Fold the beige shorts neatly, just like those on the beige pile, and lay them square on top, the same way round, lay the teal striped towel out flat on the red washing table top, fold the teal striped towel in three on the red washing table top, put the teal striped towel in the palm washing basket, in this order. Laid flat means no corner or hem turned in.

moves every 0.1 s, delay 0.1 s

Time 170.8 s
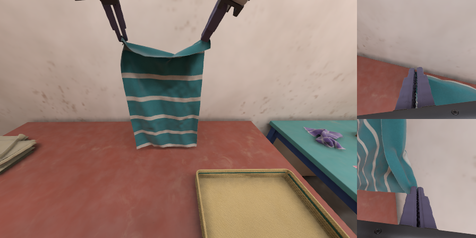C532 R525502363479566572523431569002e585501274 L460502364484565574593486533004e416500287 E506531

hold
hold
hold
hold
hold
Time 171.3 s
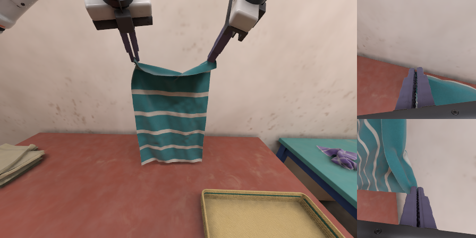C528 R529503362482566572525432569002e586503271 L464503365486565574594486530004e418502290 E508527

hold
hold
hold
hold
hold
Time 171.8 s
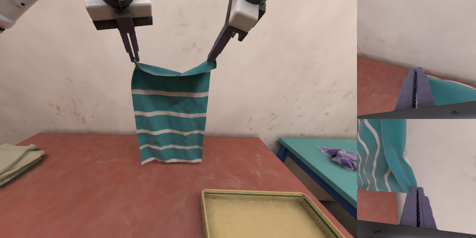C528 R529503362482566572525432569002e586503271 L464503365486565574594486530004e418502290 E508527

hold
hold
hold
hold
B501500506
B505500520
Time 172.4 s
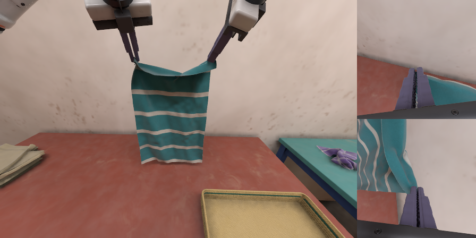C528 R529503362482566572525432569002e586503271 L464503365486565574594486530004e418502290 E508527

R498500500 L499500500 B508500534
R497501501500500499500 L498501501 B509500538
B507500528
R501498499 B503500511
R503498499
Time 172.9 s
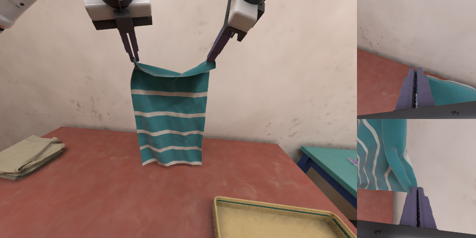C528 R529504362482567572525432569002e586502271 L464503365486565574594486530004e418502290 E508527

L502499499
hold
hold
R500501500
hold
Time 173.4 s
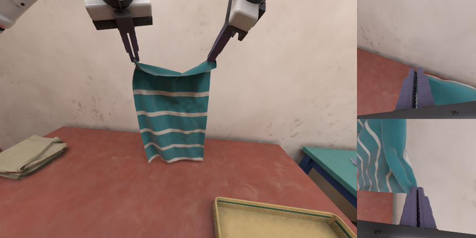C528 R529503362482566573525432569002e586502271 L464503365486565574594486530004e418502290 E508527

hold
hold
hold
hold
hold
